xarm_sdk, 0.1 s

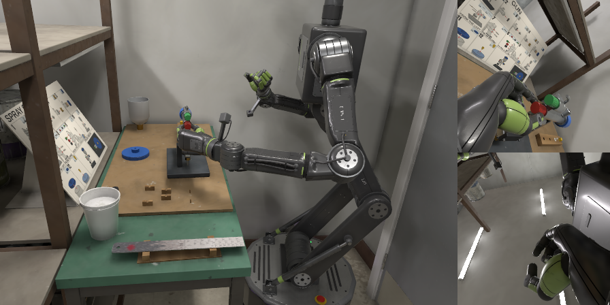R 289 -51 306, 64 30 70, -51 85 10, 5, tips 18 33 106, 18 62 108, 7 44 74, -10 40 66, -21 39 59. L 455 246 175, 28 -96 1, -96 -28 1, 5, tips 16 -34 124, 16 -65 126, 7 -44 69, -10 -42 62, -21 -41 56. Base. Camera 242 1243 534, 7 -91 -40, -99 -10 4
right.set_servo_cartesian([289.2, -51.3, 305.9, 8.1, 44.7, 36.6])
right.set_gripper_position(43)
right.move_thumb(17.5, 32.9, 106.2)
right.move_index(18.1, 61.6, 108.2)
right.move_middle(6.5, 44.0, 74.3)
right.move_ring(-9.9, 40.0, 65.8)
right.move_little(-21.0, 38.9, 59.4)
left.set_servo_cartesian([454.9, 245.9, 174.9, 21.5, -89.2, 84.6])
left.set_gripper_position(48)
left.move_thumb(15.6, -34.2, 123.9)
left.move_index(15.8, -64.9, 126.1)
left.move_middle(7.0, -44.4, 69.0)
left.move_ring(-9.8, -42.3, 62.2)
left.move_little(-21.5, -40.7, 55.7)
base.move(0.0, 0.0, 0.0)

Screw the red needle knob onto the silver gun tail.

right.set_servo_cartesian([289.4, -51.3, 305.9, 8.1, 44.7, 36.6])
right.move_thumb(18.0, 32.7, 106.3)
right.move_index(18.0, 62.0, 108.2)
right.move_middle(6.5, 44.1, 74.5)
right.move_little(-20.7, 38.9, 59.5)
left.set_servo_cartesian([454.5, 245.6, 174.8, 20.2, -89.2, 85.8])
left.set_gripper_position(0)
left.move_thumb(11.1, -45.7, 120.9)
left.move_index(19.2, -51.9, 122.1)
left.move_middle(6.9, -44.4, 68.3)
left.move_ring(-9.8, -42.3, 62.4)
left.move_little(-21.2, -40.7, 55.6)
